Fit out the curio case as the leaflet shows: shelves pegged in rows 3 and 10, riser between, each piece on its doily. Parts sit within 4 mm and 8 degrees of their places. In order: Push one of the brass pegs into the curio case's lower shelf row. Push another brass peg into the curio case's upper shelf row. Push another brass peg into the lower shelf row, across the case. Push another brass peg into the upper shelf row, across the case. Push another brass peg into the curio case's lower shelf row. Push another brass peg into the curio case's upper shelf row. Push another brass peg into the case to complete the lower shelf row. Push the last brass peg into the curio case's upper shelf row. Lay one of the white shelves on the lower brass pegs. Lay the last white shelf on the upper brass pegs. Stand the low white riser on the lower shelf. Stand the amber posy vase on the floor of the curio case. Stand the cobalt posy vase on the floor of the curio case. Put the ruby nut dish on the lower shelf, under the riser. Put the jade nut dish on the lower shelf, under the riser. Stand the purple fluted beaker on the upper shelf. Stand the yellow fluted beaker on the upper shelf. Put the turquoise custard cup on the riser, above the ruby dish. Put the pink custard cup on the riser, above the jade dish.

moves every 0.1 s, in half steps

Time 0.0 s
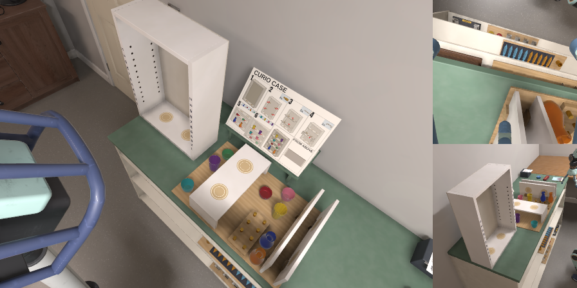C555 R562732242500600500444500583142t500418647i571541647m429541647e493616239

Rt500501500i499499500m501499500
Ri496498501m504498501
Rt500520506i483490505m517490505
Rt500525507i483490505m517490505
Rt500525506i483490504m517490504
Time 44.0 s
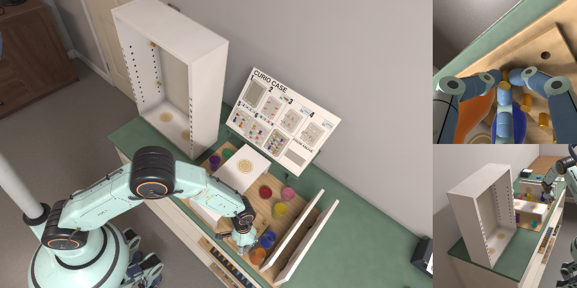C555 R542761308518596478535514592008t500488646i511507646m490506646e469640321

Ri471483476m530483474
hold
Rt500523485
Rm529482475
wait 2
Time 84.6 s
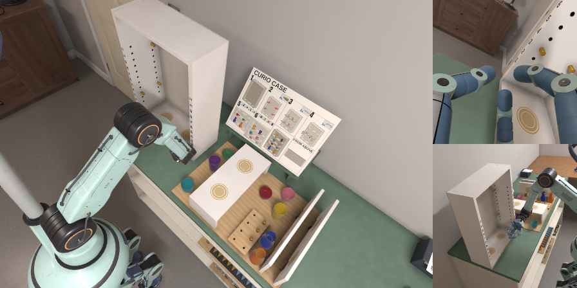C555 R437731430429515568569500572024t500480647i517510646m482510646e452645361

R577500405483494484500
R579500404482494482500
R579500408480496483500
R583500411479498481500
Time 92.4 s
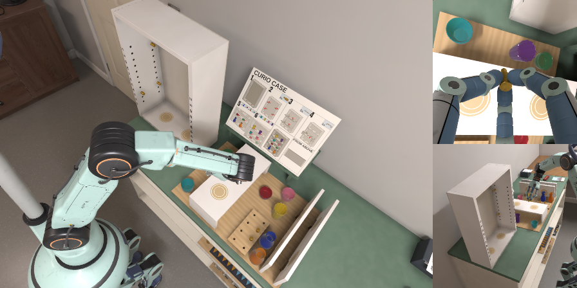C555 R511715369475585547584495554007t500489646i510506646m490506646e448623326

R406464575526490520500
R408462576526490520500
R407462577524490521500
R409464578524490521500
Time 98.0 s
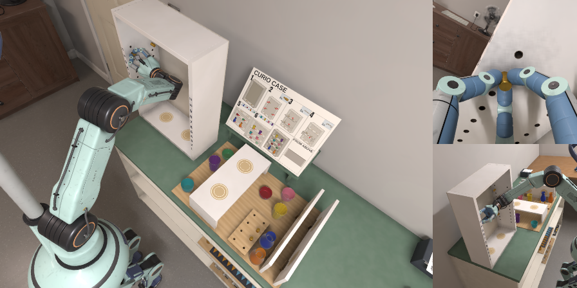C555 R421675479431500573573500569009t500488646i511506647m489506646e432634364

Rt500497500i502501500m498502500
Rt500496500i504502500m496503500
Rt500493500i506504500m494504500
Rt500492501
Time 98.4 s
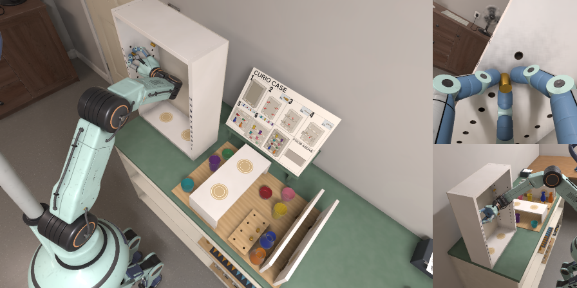C555 R421675479431500573573500569018t500485645i515508646m484509646e431634364

Rt500491502m497501500
Rt500491502i502502500
Rt500492503
Rt500493502i499500499
Rt500500501i494497498m505498498
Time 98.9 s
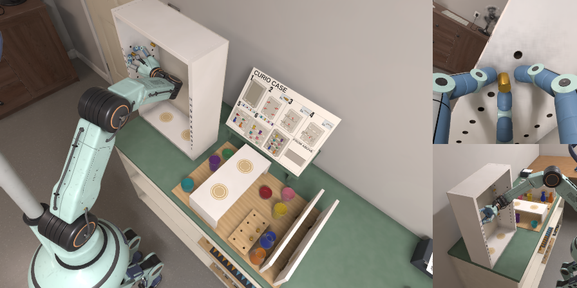C555 R421675479431500573573500569023t500481645i517510646m483510646e431634364

R496500500t500504499i490494496m509495496
R504498489t500508498i487493494m512493494
R513498478t500497502i504502502m496502502
R516498452i507504503m494504503
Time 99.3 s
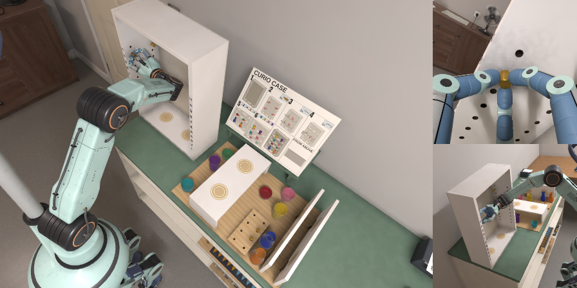C555 R423675476431500573573500569016t500483645i513508645m486508645e432633363

R512498427i508505503m493504503
R502500411499500498500i504502501m497502501
R495506402499498494500i501500500m499500500
R506512398496498488500m501499500
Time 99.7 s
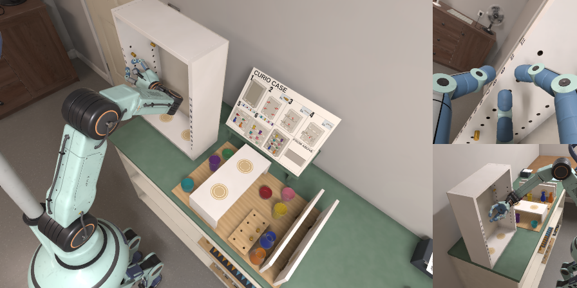C555 R423676456432502573573498568026t500480647i518510647m482510647e430625352

R525518400495498482500i499500500
R549526401492496475500i499500500
R566532404490496471500
R574534408489496470500
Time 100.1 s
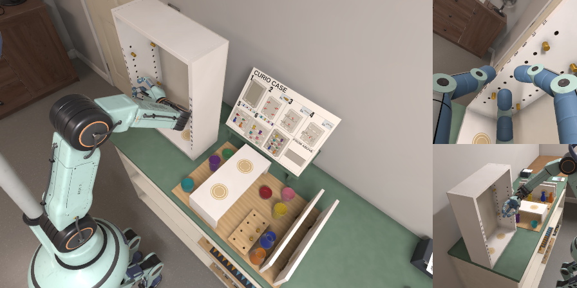C555 R435682435433518572571489570024t500480647i517510647m482510647e429619340

R577536409488496468500
R577536409488498468500
R578534411486498469500
R581534412485496470500
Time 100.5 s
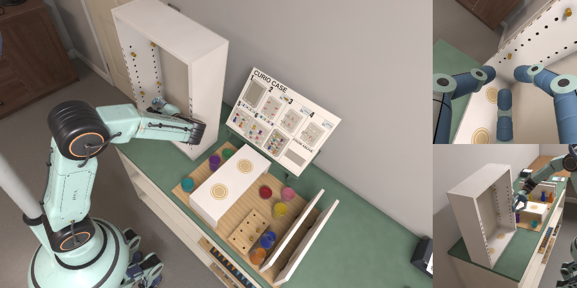C555 R452690415438539568566479572024t500480647i517510647m483510647e431617333

R582534414485496470500
R583536413485498470500
R582536414483498471500
R583534417483496471500
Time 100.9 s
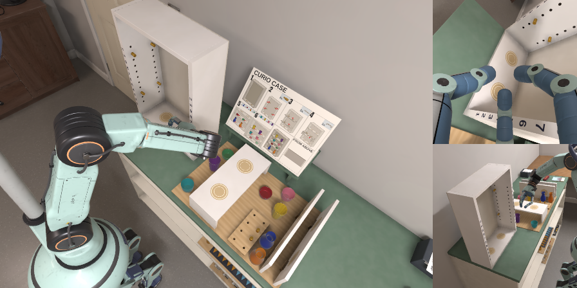C555 R470699396448559562560474576024t500480647i517510647m483510647e434617329

R585536416480496470500
R586536418480498470500
R584534419481496472500
R585536421479496472500
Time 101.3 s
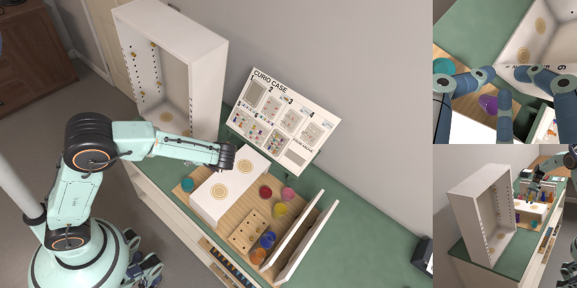C555 R489707378460576552552472581024t500480647i517510647m483510647e439618326

R590536421477498473500
R592536422477498473500
R591536422476496474500
R589536423476496474500
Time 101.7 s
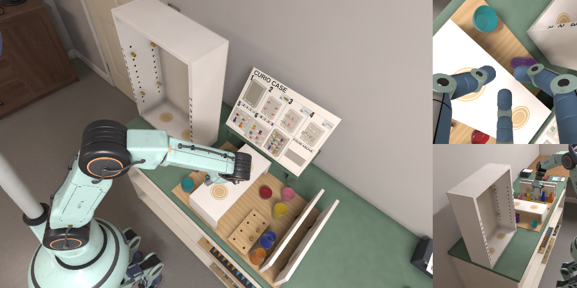C555 R506714363472588539546476586024t500480647i517510647m483510647e446622324

R593536423474496475500
R594536425474496475500
R593538428475496477500
R593536428473496478500
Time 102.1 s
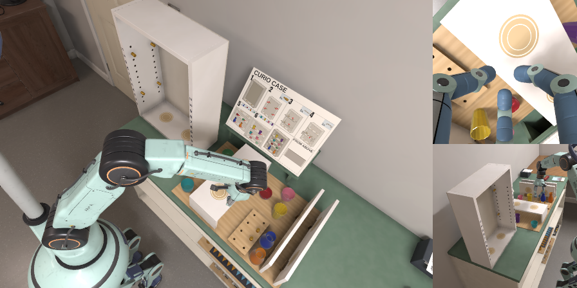C555 R529723344488597520539486591024t500480647i517510647m483510647e455628323

R594536430471496479500
R597538430471498479500
R596540433472498481500
R581548443476496483500
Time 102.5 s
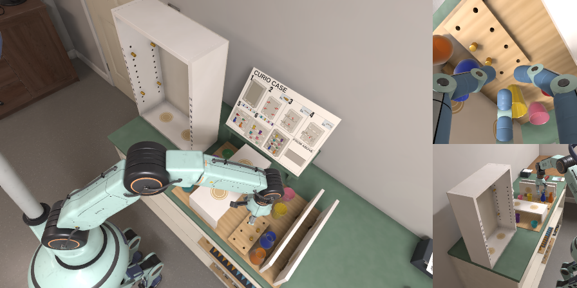C555 R550731329501600500535499594024t500480647i517510647m483510647e466637322

R563558457480498488500
R540566473487500491500
R522574486493500495500
R509570495
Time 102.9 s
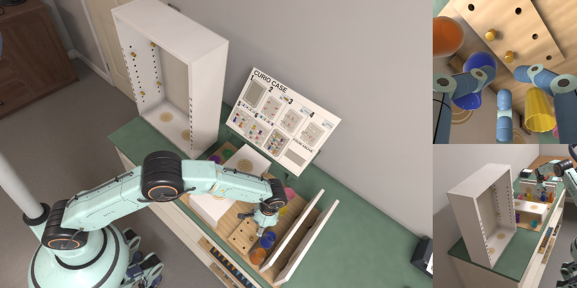C555 R557746324506600492535505594024t500480647i517510647m483510647e474646322

R502558499
R500534500
hold
hold
R500500500
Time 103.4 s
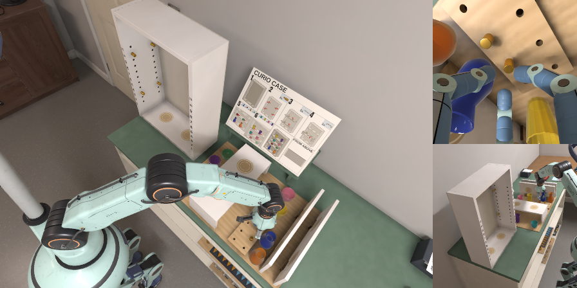C555 R557752324506600492535505594024t500480647i517510647m483510647e476649322

R500502500
R501512502499498498500
R502524504
R502532504
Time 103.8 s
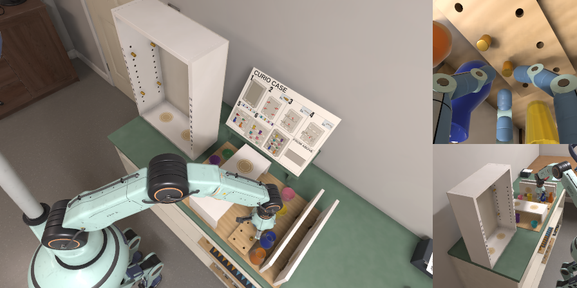C555 R557756324507599492534505594024t500480647i517510647m483510647e477650323

R502532504
R503526501
R500520500
R500512500
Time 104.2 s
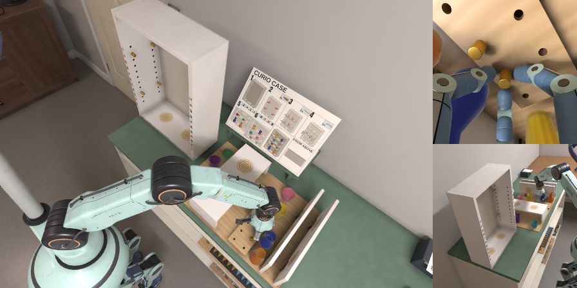C555 R558761324507599492534505594024t500480647i517510647m483510647e479654323

hold
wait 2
Rt500505500i495497500m505497500
hold
Rt500505500i495497500m505497500
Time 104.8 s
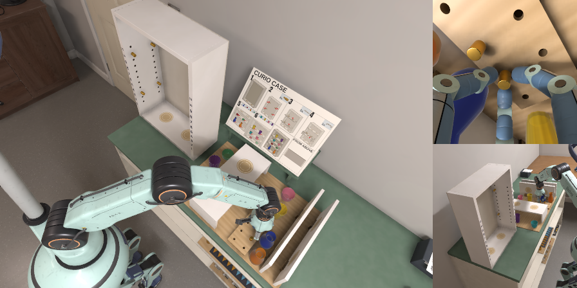C555 R558761325507599492534505594017t500483647i514508647m486508647e479654323

Rt500505500i495497500m506497500
Rt500505500i495497500m505497500
Rt500500499i499499499
Rt500509495i488493492m512493492
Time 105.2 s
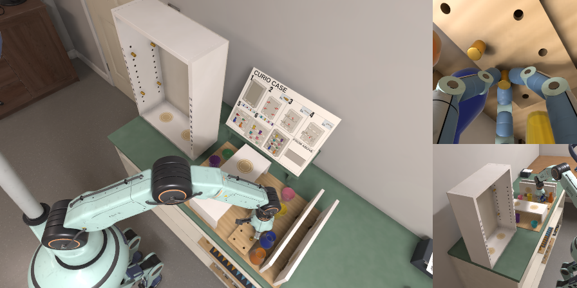C555 R558761325507599492534505594011t500486647i512507648m489506648e479654323

Rt500519489i476486483m524486482
Rt500523486i472484478m528485477
Rt500519490i477487484m522488484
Rt500518490
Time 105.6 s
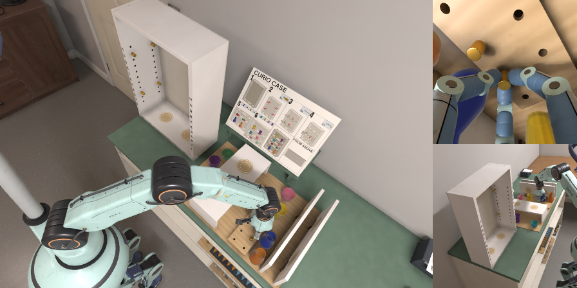C555 R558761325507599492534505594008t500487646i511506646m491505646e479654323

Rm522487484
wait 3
R500498500
R500496500
R500488500
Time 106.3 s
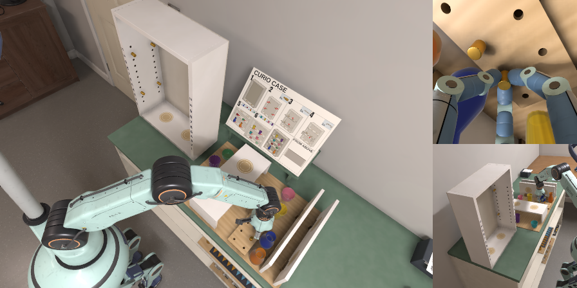C555 R558761325507599492534505594008t500487646i511506646m491505647e479654323

R500476500
R500460500
R497444499
R497428499
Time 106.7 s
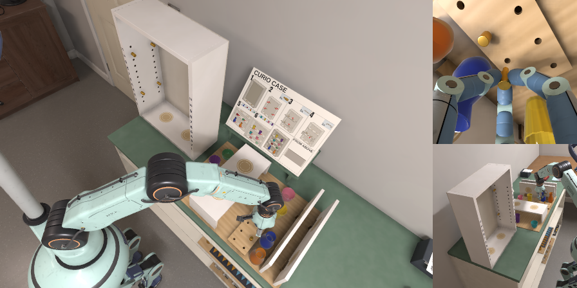C555 R558750324507599492534505594008t500487646i511506646m491505647e476649323

R488424499497496504500
R470426499495492507500
R446438500490486512500t500519489i476485482m523486482
R420456501484478517500t500522487i473484479m526484479
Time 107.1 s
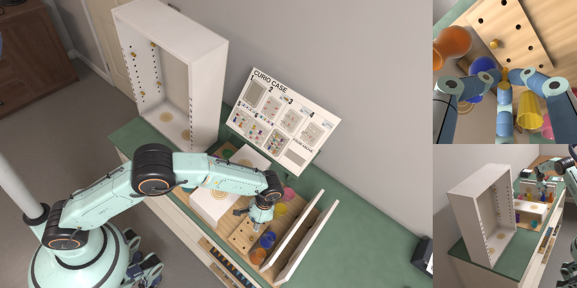C555 R549736324502599487525512596008t500487646i511506646m491505646e469640323

R399470504478472523500t500524485i471482476m528483476
R386478509474468524500t500525484i469482474m529482474
R381482513472466523500
R380484521470464524500
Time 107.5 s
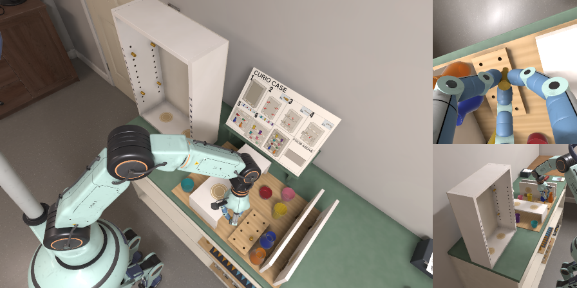C555 R524731325492594467498533595007t500488646i510506646m491505646e456630328

R382486529467464523500
R384488537463462521500
R390490545464462518500
R397492553463462515500
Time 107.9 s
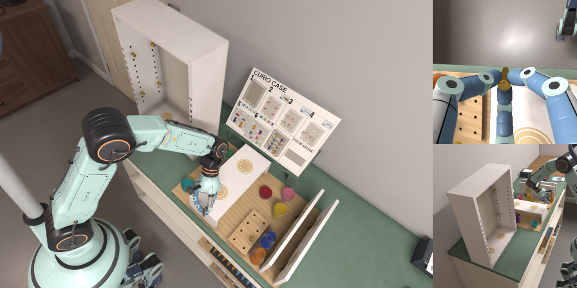C555 R499727333494581442467553578007t500488646i510506646m491505646e444624335

R401496562462460513500
R407498570462460508500
R416500577462462506500
R422502585462462501500
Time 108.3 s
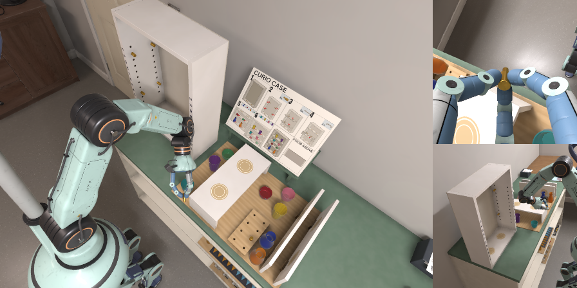C555 R481726348511561422446570547007t500488646i510506646m491505646e436625347

R428506593463460498500
R436508600464460496500i470481474
R444510607465460493500
R454510609468460489500
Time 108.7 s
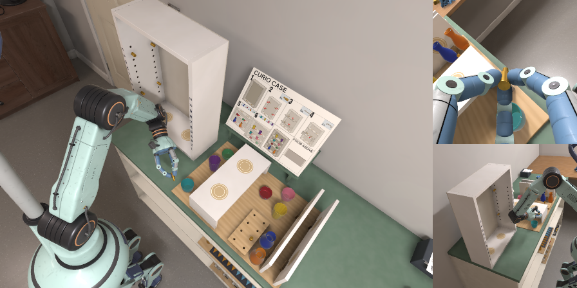C555 R469727367536541416440579513007t500488646i510506646m491505646e428635366

R461512614470462486500
R468514617474462484500
R477516617476464483500
R484518618478464482500
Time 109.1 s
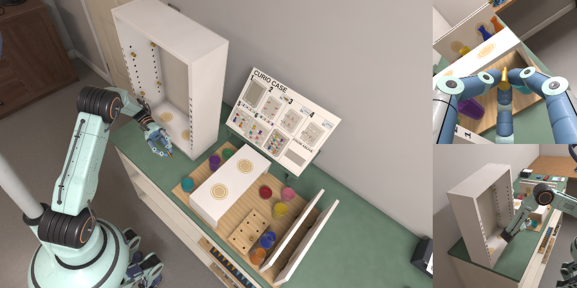C555 R462729396565516425453585477007t500488646i510506646m491505646e418651384

R495516613482466482500
R511514605485472483500
R533512587489480488500
R552508568494486492500
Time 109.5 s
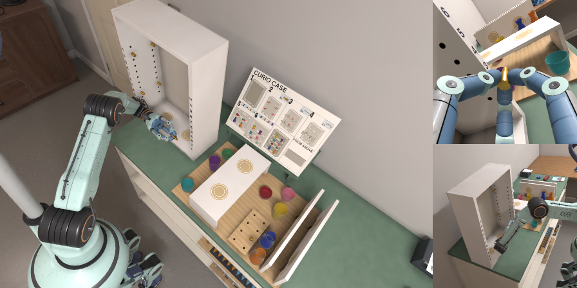C555 R466731418578501438468587462007t500488646i510506646m491505646e414668394

R563504549
R564502533
R557502520500496500500
R547500512
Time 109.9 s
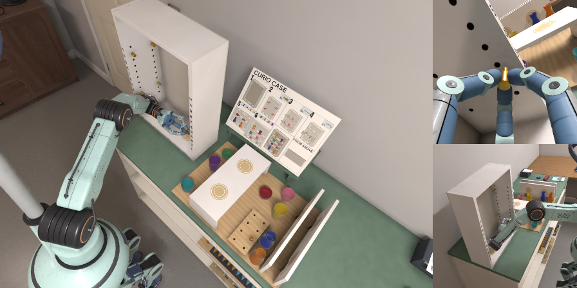C555 R478732425580500439470587460007t500488646i510506646m491505646e419676396

R533500508
R515500503
hold
hold
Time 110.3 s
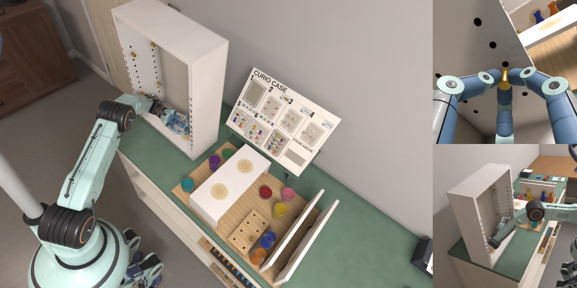C555 R481731425580500440470587460007t500488646i510506646m491505646e420677396

R501500497
R504498495
R508496494
R508496494
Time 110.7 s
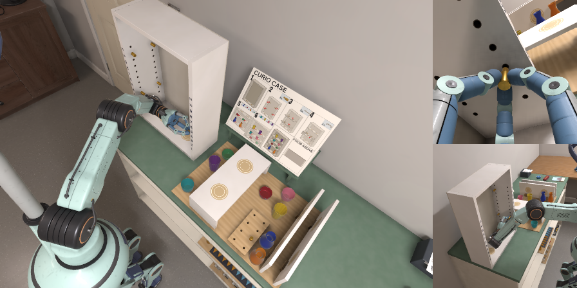C555 R482731424580500440470587460007t500488646i510506646m491505646e421676395

R508498494
R506500495
R506502495
R509502495
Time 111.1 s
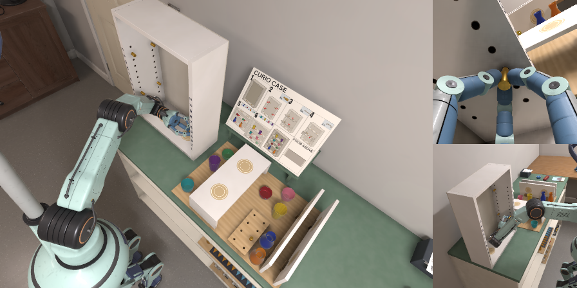C555 R483731423580500440470587460007t500488646i510506646m491505646e422676395

R508500494
R507500492
R507500492
R509500491t501521488i475483480m525485480
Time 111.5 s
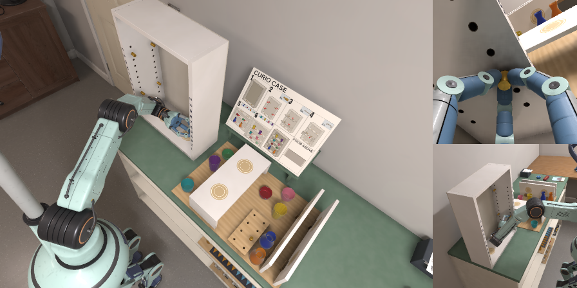C555 R485731422580500440470587460007t500487646i510506646m491505646e423675394

R509500491t501518490i478485484m521487484
R509498491t501518490
Rt501518490
R504500495t501520489i476484482m524485482
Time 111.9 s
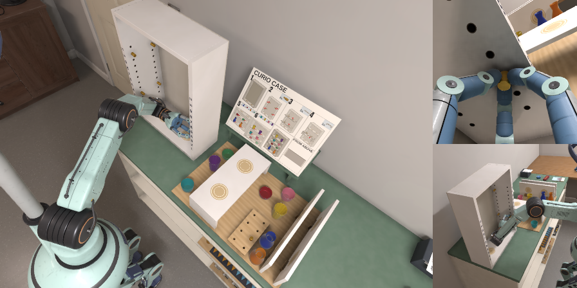C555 R486731421580500440470587460008t500487646i511506646m490505646e424674394

Rt501522486i473483478m527484478
Rt501525484i471481475m529482475
R502500499t501525484
Rt501525484
Rt501525485
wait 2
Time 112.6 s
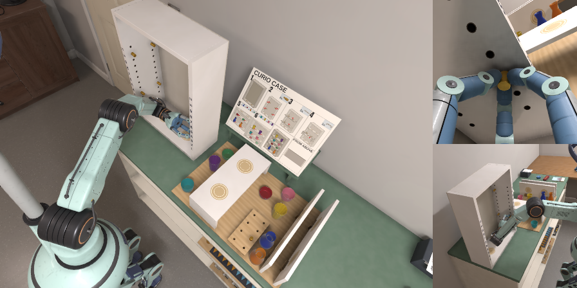C555 R486731421580500440470587460007t500487646i510505646m491505646e424674394

R500500500
hold
hold
Rt501525484
R502500499t501516492i481488487m519488487
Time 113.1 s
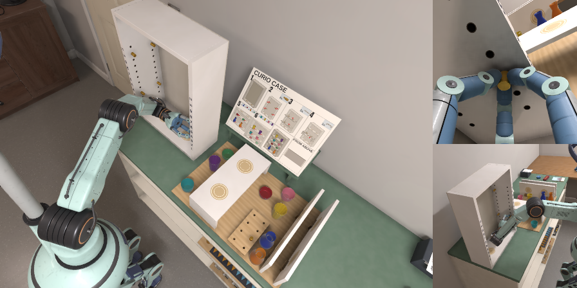C555 R486731421580500440470587460007t500487646i510505646m491505646e424674394

R503500496t500503499i496498498m504498498
R504498495t500498500i501501500m499501500
Rt500497500i503502500m497502500
Rt500494500i506503500m494504500
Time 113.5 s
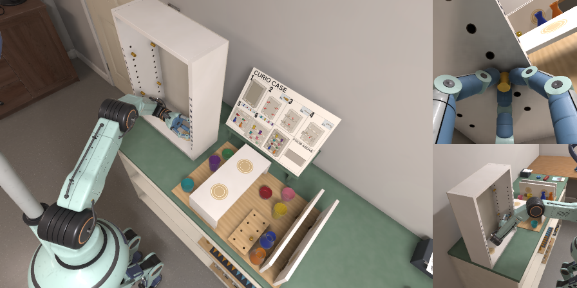C555 R486731421580500440470587460013t500484646i512507646m488507647e424674394

Rt500493500i506503500m493504499
Rt500497500i507504501
Ri507504501m497502500
Ri506504502m500500501
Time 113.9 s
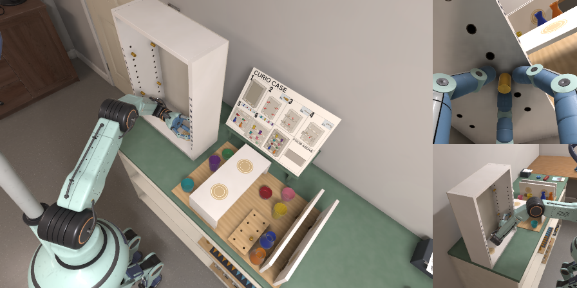C555 R486731421580500440470587460024t500480646i517509645m482510646e424674394

hold
Ri505503502
Ri505503503
R496500500
R481502507
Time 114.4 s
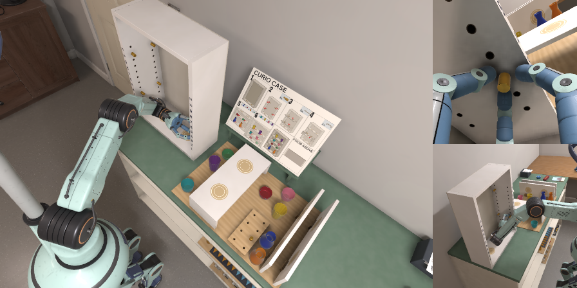C555 R485731421580500440470587460026t500480646i520512647m483510647e424674394

R463502510
R440500506i498499500
R423500490500502500500i496498499
R417500466502504504500
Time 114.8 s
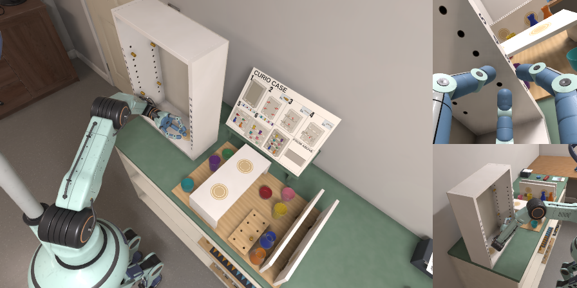C555 R472731420580500440470587460025t500480646i519511647m483510647e418672395

R426500439504508507500
R448498414506516512500
R472500397511522517500
R492498383515528521500
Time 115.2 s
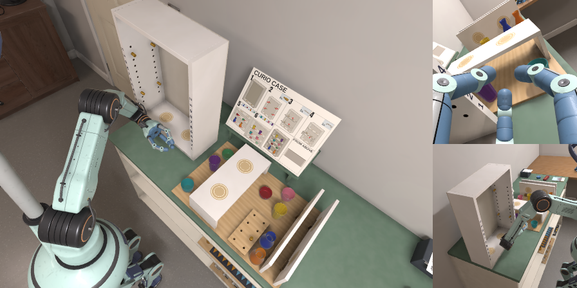C555 R462732400572512432457585470024t500480646i518510647m483510647e414659389

R506498380518532522500
R514498378521534523500
R522498379523534524500
R530498377527534522500
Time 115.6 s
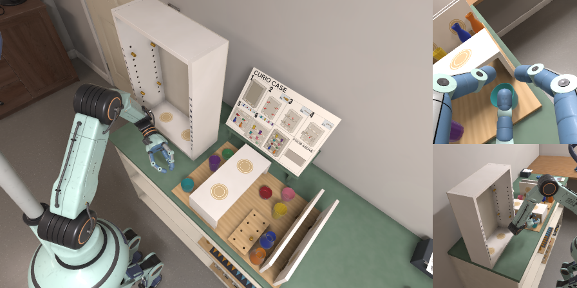C555 R465732373551534421439579495024t500480646i518510647m483510647e422641375

R538498380532536519500
R545498381535538516500
R553498388536536513500
R563498394539536510500
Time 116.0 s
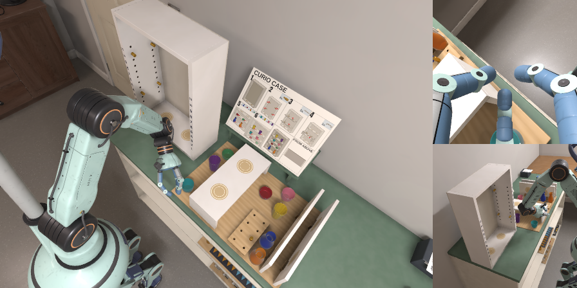C555 R475732348524559423434568532024t500480646i518510647m483510647e431627355

R574498398541536506500
R584498405542536499500
R590498416542536494500
R597498426542536490500
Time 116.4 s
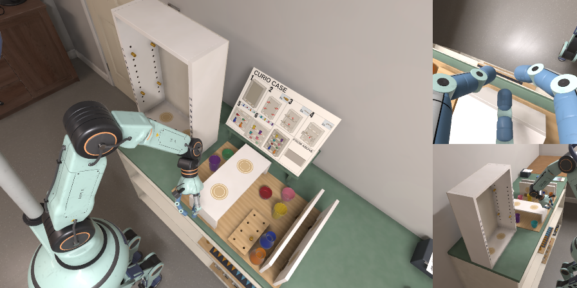C555 R492733329505581442448552568024t500480646i518510647m483510647e436620336

R606498435540534486500
R613498445537534481500
R619498455536534477500
R621500465534532474500
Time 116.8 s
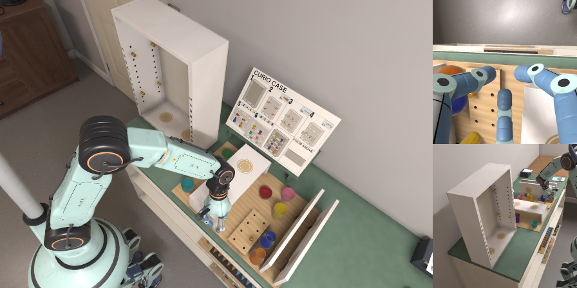C555 R513733320503593463472537589024t500480646i518510647m483510647e444622327

R623500473530530471500
R622502480526528471500
R614510489522526473500
R594524495517522476500
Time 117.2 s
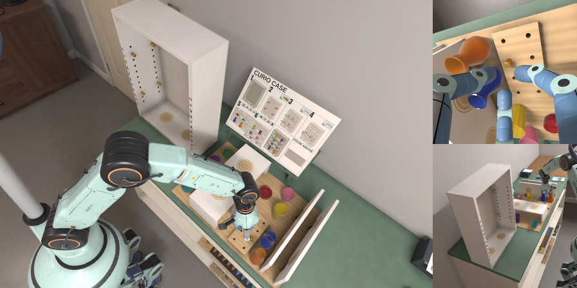C555 R540734316515597480498521598024t500480646i518510647m483510647e456628322

R568540497512516480500
R540560500507510487500
R519568502504504494500
R507564501
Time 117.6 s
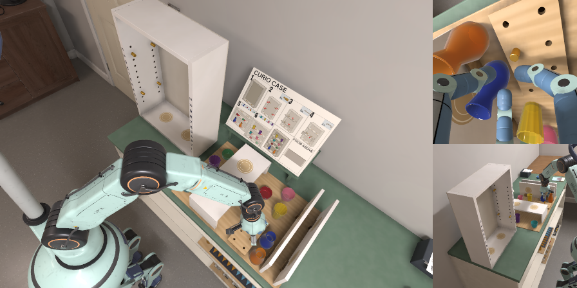C555 R550748316522596484508514599024t500480646i518510647m483510647e465635322

R502548499
R498524501
R499506503
hold
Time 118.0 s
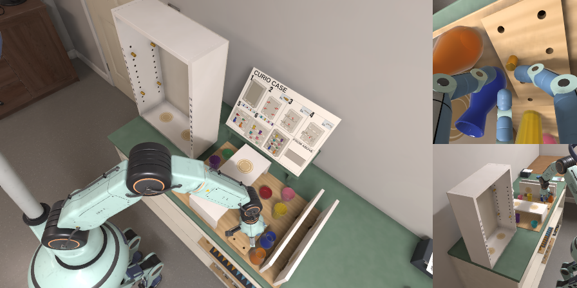C555 R550752316523596484508514599024t500480646i518510647m483510647e467638322

hold
R500514500
R500526500
R500532500
